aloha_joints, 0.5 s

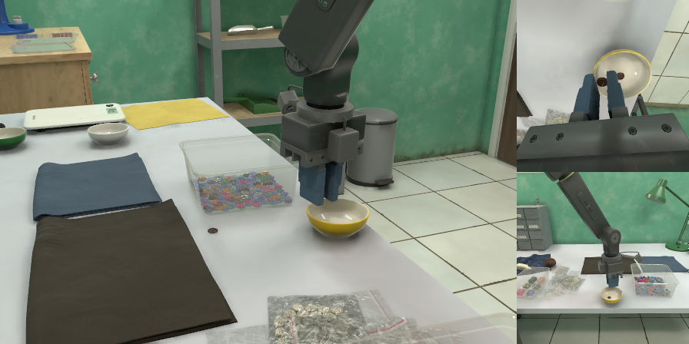R joints -28 49 98 -1 30 14, 436 175 62, 5 1 -100, 25 -97 0, 14. Camera -156 472 334, 88 -32 -35, -34 -94 -1
[-0.490, 0.858, 1.713, -0.021, 0.522, 0.251, 0.15]

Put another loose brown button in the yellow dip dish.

[-0.459, 0.850, 1.761, -0.023, 0.481, 0.258, 0.00]
